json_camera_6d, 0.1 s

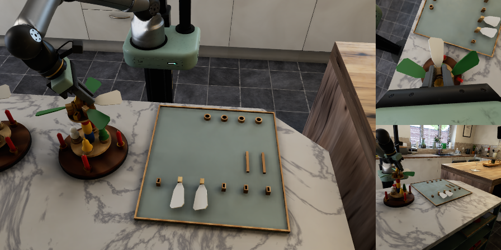R -275 -77 921, 44 50 74, 31 69 -65, 17. Base. Camera 1699, 0 -70 -72
{"arm": {"position": [-0.275, -0.077, 0.921], "rotation": [0.840, -0.522, -0.149, 0.315, 0.691, -0.650], "gripper": 0.017}, "base": [0.000, 0.000, 0.000]}

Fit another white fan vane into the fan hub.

{"arm": {"position": [-0.273, -0.091, 0.906], "rotation": [0.839, -0.534, -0.103, 0.355, 0.681, -0.640], "gripper": 0.017}, "base": [0.000, 0.000, 0.000]}
